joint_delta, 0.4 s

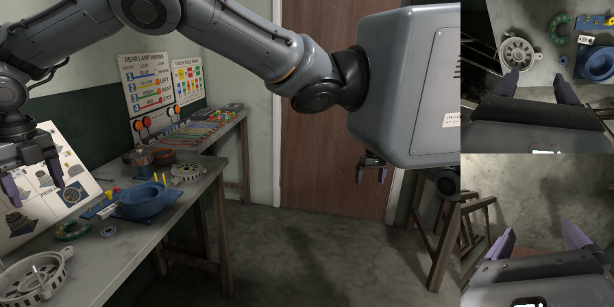R joints 8 -1 -6 91 2 -99 4, 480 -203 701, 0 0 -100, 0 100 0, 94. L joints 39 132 -82 72 -59 40 -80, 0 835 1041, 6 7 -100, 81 -59 1, 70. Torso joints 371. Base. Camera -486 441 1288, 92 -3 -38, -6 -100 -7

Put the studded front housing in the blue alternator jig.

L481369350318572600402500 B500500500
